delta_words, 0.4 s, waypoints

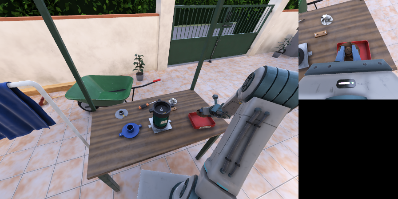R 407 607 548, -5 73 68, 99 -2 10, 22. Base. Head 7 42. Camera 750, 0 67 74, 100 0 0

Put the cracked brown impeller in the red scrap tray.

R right 30 down 52 away 1 tipaway 2 cw 5 close 22 B500500500 E499500
